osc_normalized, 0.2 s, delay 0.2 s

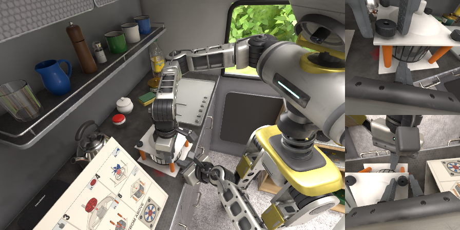R 414 -74 970, 0 0 -100, 43 90 0, 35. L 379 -90 880, 48 -72 -50, -83 -55 -1, 0. Base. Camera 441 306 1491, -10 -74 -66, -98 20 -8

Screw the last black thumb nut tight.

[0.002, -0.002, 0.003, -0.001, -0.002, 0.677, 0.37, 0.000, 0.000, 0.000, 0.000, 0.000, 0.000, 1.00, 0.000, 0.000, 0.000]
